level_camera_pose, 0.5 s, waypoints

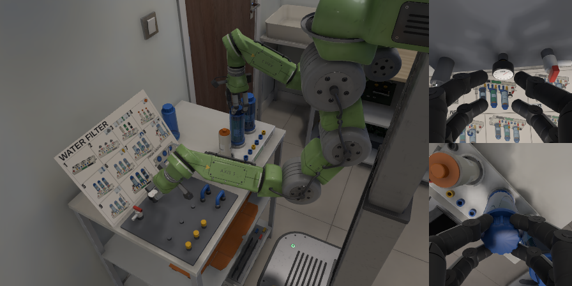R 45 704 990, 0 100 0, -28 0 96, 17, tips 19 -15 145, 18 18 146, -18 18 145, -18 -16 146. L -223 806 704, -44 82 36, -64 0 -77, 28, tips 18 22 147, 18 -22 147, -18 -22 147, -18 22 147. Base. Camera 912, -4 66 75, 100 5 0
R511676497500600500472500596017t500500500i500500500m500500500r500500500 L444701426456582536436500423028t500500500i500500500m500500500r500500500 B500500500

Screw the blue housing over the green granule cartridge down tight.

R511676497500600500472500596021t500497500i500503501m500501500r500498501
